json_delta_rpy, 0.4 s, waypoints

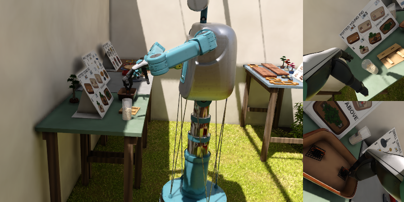R 515 -392 59, -4 -23 -97, 99 -16 0, 0, tips 15 39 124, 16 52 126, 7 44 69. L 395 109 243, 0 0 -100, -100 0 0, 96, tips 15 12 123, 21 -106 124, 4 -106 125. Base. Camera 243 1847 678, 4 -95 -30, -100 -5 4

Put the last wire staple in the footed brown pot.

{"right": {"position": {"x": -0.5, "y": -1.0, "z": -3.5}, "rotation": {"roll": 0.2, "pitch": -0.5, "yaw": 0.0}, "thumb": {"thumb_x": 0.0, "thumb_y": 4.5, "thumb_z": -0.8}, "index": {"index_x": 0.2, "index_y": -4.0, "index_z": -1.3}, "middle": {"middle_x": 0.0, "middle_y": 0.0, "middle_z": 0.8}}, "left": {"position": {"x": 0.0, "y": -0.1, "z": 0.0}}}
